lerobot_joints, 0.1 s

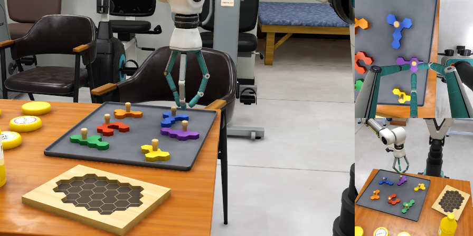R joints 114 57 -112 115 -85 79 85, 460 -207 92, 0 0 -100, -86 50 0, 21, tips 0 -16 198, 15 8 198, -15 8 198. Torso joints 252. Camera 291 1029 478, 14 -94 -32, -99 -16 1
{"j1.pos": 113.7, "j2.pos": 57.2, "j3.pos": -111.7, "j4.pos": 114.5, "j5.pos": -85.3, "j6.pos": 79.5, "j7.pos": 85.5, "grip.pos": 12, "thumb_x.pos": 0.0, "thumb_y.pos": -16.2, "thumb_z.pos": 198.4, "index_x.pos": 14.9, "index_y.pos": 8.4, "index_z.pos": 198.0, "middle_x.pos": -14.9, "middle_y.pos": 8.5, "middle_z.pos": 198.0, "t1.pos": 252.4}

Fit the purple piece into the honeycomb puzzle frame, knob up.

{"j1.pos": 113.8, "j2.pos": 57.2, "j3.pos": -111.7, "j4.pos": 114.8, "j5.pos": -85.3, "j6.pos": 79.5, "j7.pos": 85.8, "grip.pos": 16, "thumb_x.pos": 0.0, "thumb_y.pos": -20.3, "thumb_z.pos": 199.2, "index_x.pos": 17.3, "index_y.pos": 10.5, "index_z.pos": 199.2, "middle_x.pos": -17.3, "middle_y.pos": 10.5, "middle_z.pos": 199.2, "t1.pos": 252.4}
